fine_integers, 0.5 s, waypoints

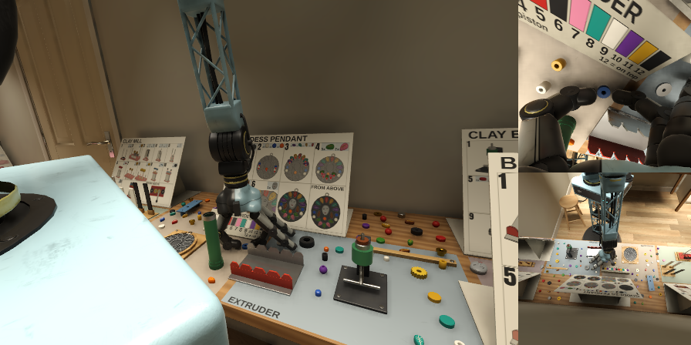R 462 326 784, 3 -2 -100, 77 -63 4, 22, tips 0 -24 158, 30 124 158, 0 21 160, -30 120 161. Camera 153 -163 1141, 59 77 -26, 78 -62 -8
46178,32620,78408,28111,13288,299,2206,0,-2410,15757,3034,12353,15812,0,2126,16020,-3034,11996,16114

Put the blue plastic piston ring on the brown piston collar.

46192,32610,78356,28098,13281,309,1176,0,-2274,15766,3034,12441,15747,0,1509,15938,-3034,12466,15664
